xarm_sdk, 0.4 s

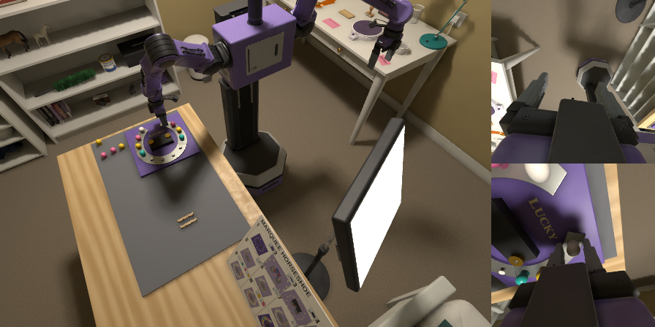R -18 -498 53, 0 0 -100, -98 22 0, 39. L 438 391 306, 0 0 -100, 0 -100 0, 94. Base. Camera 1023 -631 1060, -49 28 -83, 53 85 -3
right.set_servo_cartesian([-17.9, -498.3, 52.6, 179.9, -0.1, -102.7])
right.set_gripper_position(350)
left.set_servo_cartesian([438.4, 390.6, 306.5, 180.0, 0.0, 0.0])
left.set_gripper_position(850)
base.move(0.0, 0.0, 0.0)

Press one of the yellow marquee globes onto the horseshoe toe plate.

right.set_servo_cartesian([-18.1, -498.8, 66.7, 179.9, -0.1, -102.7])
right.set_gripper_position(346)
left.set_servo_cartesian([438.3, 390.5, 306.4, 180.0, 0.0, 0.0])
base.move(-0.1, 0.0, 0.0)
